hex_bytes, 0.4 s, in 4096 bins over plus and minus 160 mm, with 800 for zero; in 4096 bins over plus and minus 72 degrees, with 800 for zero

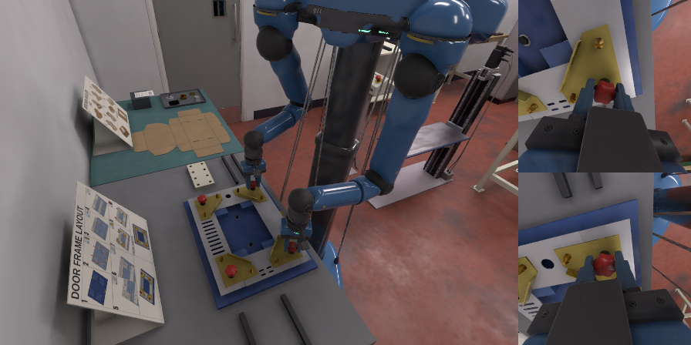R -4 791 862, 0 100 0, 93 0 36, 33. L 136 790 552, 0 100 0, 100 0 -5, 33. Base. Camera 861, 2 64 77, 100 -3 0

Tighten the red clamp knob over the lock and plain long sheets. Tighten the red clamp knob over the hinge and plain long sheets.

8018028048057FCC7C82180B7FA8017FE7F3C7D81E800800800
